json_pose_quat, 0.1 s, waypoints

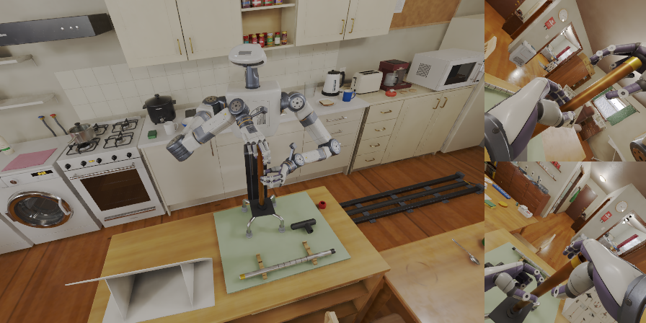R 504 14 413, 28 12 -95, 87 38 31, 75, tips 15 2 125, 24 92 125, 7 92 125, -10 41 66, -21 39 59. L 486 15 303, 19 -98 7, -98 -20 -7, 18, tips 17 -31 126, 22 -65 124, 3 -63 122, -10 -40 66, -22 -40 59. Base. Camera 1212 -19 927, -80 -5 -59, -1 100 -8
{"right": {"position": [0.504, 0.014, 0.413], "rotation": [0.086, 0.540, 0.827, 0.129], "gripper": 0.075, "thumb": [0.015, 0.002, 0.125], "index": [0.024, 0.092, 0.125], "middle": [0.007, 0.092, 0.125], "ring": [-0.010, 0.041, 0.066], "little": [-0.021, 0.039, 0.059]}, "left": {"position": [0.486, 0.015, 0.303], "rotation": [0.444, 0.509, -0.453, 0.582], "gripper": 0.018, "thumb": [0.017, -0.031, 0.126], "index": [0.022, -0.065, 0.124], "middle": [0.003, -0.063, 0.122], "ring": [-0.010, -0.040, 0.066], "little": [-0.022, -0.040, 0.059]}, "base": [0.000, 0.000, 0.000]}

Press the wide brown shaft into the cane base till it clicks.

{"right": {"position": [0.504, 0.015, 0.396], "rotation": [0.083, 0.540, 0.827, 0.131], "gripper": 0.074, "index": [0.024, 0.091, 0.125]}, "left": {"position": [0.487, 0.014, 0.300], "rotation": [0.445, 0.512, -0.452, 0.580], "gripper": 0.004, "thumb": [0.020, -0.066, 0.111], "index": [0.021, -0.049, 0.119], "middle": [0.005, -0.050, 0.115]}}
